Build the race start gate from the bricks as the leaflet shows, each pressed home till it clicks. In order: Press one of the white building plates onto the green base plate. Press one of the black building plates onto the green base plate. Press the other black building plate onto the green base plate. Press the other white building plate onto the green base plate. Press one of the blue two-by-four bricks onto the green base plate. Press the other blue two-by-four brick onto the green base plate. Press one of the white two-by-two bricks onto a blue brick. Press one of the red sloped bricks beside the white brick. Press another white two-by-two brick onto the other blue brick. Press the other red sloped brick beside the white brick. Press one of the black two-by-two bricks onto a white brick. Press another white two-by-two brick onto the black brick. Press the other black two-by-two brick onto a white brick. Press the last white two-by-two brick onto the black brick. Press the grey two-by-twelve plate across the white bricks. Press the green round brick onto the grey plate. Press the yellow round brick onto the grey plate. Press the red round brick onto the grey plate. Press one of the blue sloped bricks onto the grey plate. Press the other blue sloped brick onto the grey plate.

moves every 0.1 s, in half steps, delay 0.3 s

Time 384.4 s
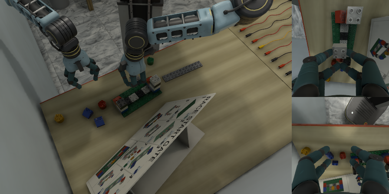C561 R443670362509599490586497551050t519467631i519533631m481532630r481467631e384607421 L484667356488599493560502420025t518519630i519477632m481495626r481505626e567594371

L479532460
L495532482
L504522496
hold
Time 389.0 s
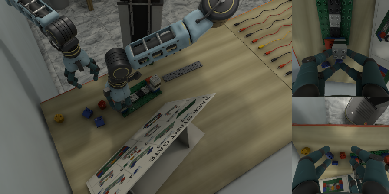C561 R443670362509599490586497551050t519467631i519533631m481532630r481467631e385607421 L474677339488599494559502419026t518519630i519477631m481494627r481506627e547597371

Lt500509501i500493500m500480503r500520503
Li500499500m500487502r500513502
L500492503m500492501r500508501
L500484503
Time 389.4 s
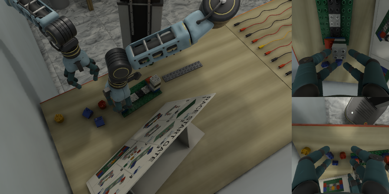C561 R443670362509599490586497551050t519467631i519533631m481532630r481467631e384606421 L474677339488599493559502420045t518529631i519468631m481481629r481519629e548597370

L501468501
L503452503
L503440503
L503440503e513472482
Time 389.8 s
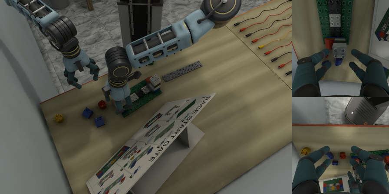C561 R443670362509599490586497551050t519467631i519533631m481532630r481467631e384606421 L474675339487599493559502419051t518533631i519466631m481468631r481532631e548596370

L501456501
L501474501
L501488501
hold
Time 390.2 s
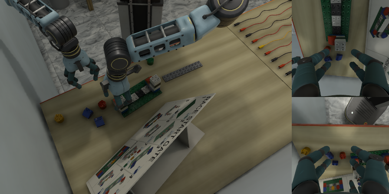C561 R443670362509599490586497551050t519467631i519533631m481532630r481467631e384607421 L474666340487599493559502419050t518533631i519467631m481468631r481532631e551593368

hold
hold
Lt500502500i500499500m500498500r500502500
Lt500510502i500491502m500490502r500510502
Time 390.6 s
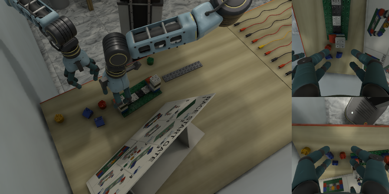C561 R443670362509599490586497551050t519467631i519533631m481532630r481467631e384607421 L474663339488599493559502419050t518533631i519467631m481468631r481532631e552591367

Lt500519502i500479502m500478502r500522502
Lt500526500i500472500m500472500r500528500
Lt500523498i500475498m500475498r500525498
hold
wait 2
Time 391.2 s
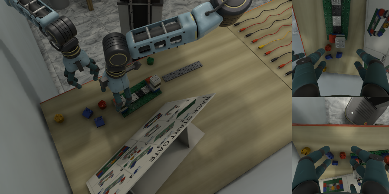C561 R443670362509599490586497551050t519467631i519533631m481532630r481467631e384607421 L474663339488599493559502419086t518552633i519449634m481449633r481551633e552591367

hold
L519500514t500488500i500512500m500512500r500488500
L540504530500502500500
L571510552501502499500t500489500i500511500m500511500r500489500
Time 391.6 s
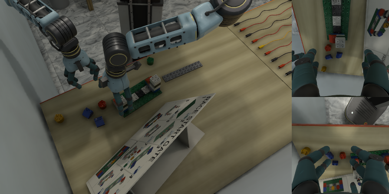C561 R443670362509599490586497551050t519467631i519533631m481532630r481467631e384607421 L474663339488599493559502419112t518566631i519434631m481434631r481566631e552591367

L595516571503504497500t500489499i500510499m500510499r500490499
L611524582503506497500t500489497i500510500m500511500r500489500
L619528589502506494500t500488491i500511496m500511495r500489495
L620532593504508493500t500483483i500511489m500512488r500488488
